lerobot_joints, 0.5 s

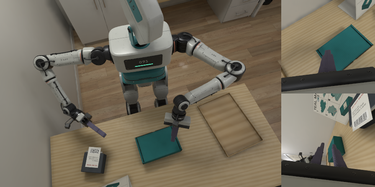R joints 40 95 -79 113 34 37 -57, 445 -291 161, 67 73 -14, -10 -10 -99, 30. L joints 98 39 -100 113 -112 66 60, 527 98 150, 47 -17 -87, -34 -94 0, 0. Torso joints 349. Base. Camera 709 -34 1174, -43 -1 -90, 14 99 -7
{"right_j1.pos": 39.5, "right_j2.pos": 95.4, "right_j3.pos": -78.9, "right_j4.pos": 113.2, "right_j5.pos": 33.9, "right_j6.pos": 36.8, "right_j7.pos": -56.6, "right_grip.pos": 23, "left_j1.pos": 98.3, "left_j2.pos": 39.3, "left_j3.pos": -99.7, "left_j4.pos": 113.2, "left_j5.pos": -111.6, "left_j6.pos": 66.4, "left_j7.pos": 60.1, "left_grip.pos": 0, "t1.pos": 349.2, "forward.pos": 0.0, "left.pos": 0.0, "turn_left.pos": 0.0}

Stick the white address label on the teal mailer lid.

{"right_j1.pos": 43.3, "right_j2.pos": 101.9, "right_j3.pos": -91.7, "right_j4.pos": 110.1, "right_j5.pos": 48.3, "right_j6.pos": 41.5, "right_j7.pos": -68.8, "right_grip.pos": 23, "left_j1.pos": 98.3, "left_j2.pos": 39.3, "left_j3.pos": -99.7, "left_j4.pos": 113.2, "left_j5.pos": -111.6, "left_j6.pos": 66.5, "left_j7.pos": 60.1, "left_grip.pos": 0, "t1.pos": 348.9, "forward.pos": -0.1, "left.pos": -0.1, "turn_left.pos": 0.0}
